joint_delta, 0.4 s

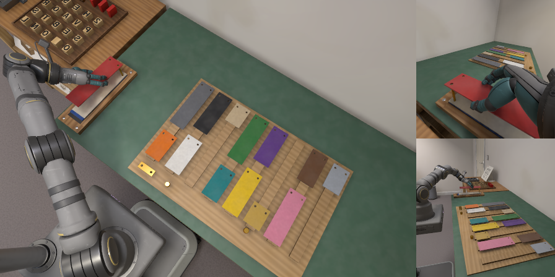R joints -55 65 24 44 107 -102 -13, 447 400 942, 65 1 -76, 13 -99 10, 48, tips 13 8 105, 17 64 105, 3 74 105. Torso joints 510. Base. Camera 246 -166 1702, 30 17 -94, 59 -81 4

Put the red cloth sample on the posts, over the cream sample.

R501504500502500503504485t499507499i500500500m500494500 B500500500
